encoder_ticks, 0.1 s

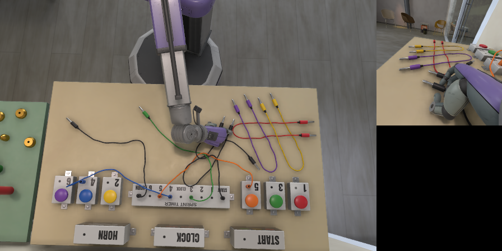R joints -31 66 149 47 -76 -68, 433 407 -3, -47 -1 -88, -4 100 1, 7, tips 18 29 104, 18 67 105, 6 36 87, -9 32 79, -18 32 70. Torso joints 699. Base. Camera 719 388 1120, -21 -9 -97, -38 92 0
1694,2803,149,2587,1189,1276,7,18,29,104,18,67,105,6,36,87,-9,32,79,-18,32,70,699,0,0,2048

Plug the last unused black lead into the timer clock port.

1694,2803,150,2585,1189,1277,8,18,28,104,18,67,106,6,36,86,-9,31,77,-17,32,71,699,0,0,2048
